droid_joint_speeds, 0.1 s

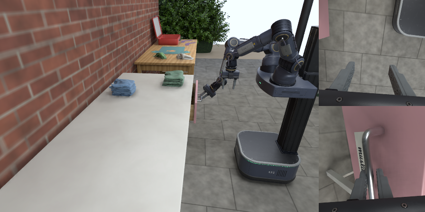R joints -11 87 7 80 -137 42 44, 613 3 698, 71 0 -71, 71 0 71, 16. L joints 35 37 41 110 -55 56 -51, 433 244 900, 0 -1 -100, -100 -3 0, 60. Torso joints 531. Base. Camera 639 1654 1457, 18 -87 -46, -98 -19 -3

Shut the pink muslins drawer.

[0.01, 0.04, -0.02, -0.15, -0.03, -0.06, -0.04, 0.86, 0.00, 0.00, 0.00, 0.00, 0.00, 0.00, 0.00, 0.45, 0.000, 0.000, 0.000, 0.00]
